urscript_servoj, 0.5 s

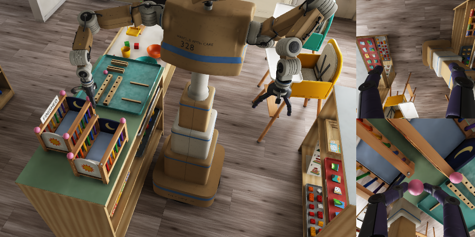R joints 76 70 -95 89 -72 -4 -114, 330 -506 240, 0 0 -100, -74 -67 0, 25, tips 0 -21 145, 0 21 146. L joints -18 146 15 120 -47 37 -118, 325 373 484, 0 0 -100, 0 -100 0, 126, tips 0 75 146, 0 -74 147. Torso joints 728. Base. Camera 1294 194 1439, -63 -15 -76, -27 96 4
servoj([1.3317, 1.2302, -1.6520, 1.5521, -1.2589, -0.0777, -1.9912]) # right
rq_move(205) # right
set_thumb([0.000, -0.021, 0.145]) # right
set_index([0.000, 0.021, 0.146]) # right
servoj([-0.3207, 2.5549, 0.2625, 2.0932, -0.8286, 0.6437, -2.0546]) # left
rq_move(0) # left
set_thumb([0.000, 0.075, 0.146]) # left
set_index([0.000, -0.074, 0.147]) # left
set_torso([0.728])
set_base([0.000, 0.000, 0.0000])

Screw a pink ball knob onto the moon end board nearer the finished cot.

servoj([1.3951, 1.1669, -1.7171, 1.5099, -1.2538, -0.0595, -1.9855]) # right
rq_move(235) # right
set_thumb([0.000, -0.005, 0.139]) # right
set_index([0.000, -0.003, 0.136]) # right
servoj([-0.3158, 2.5551, 0.2621, 2.0925, -0.8306, 0.6486, -2.0560]) # left
set_torso([0.726])
set_base([0.000, 0.000, 0.0002])
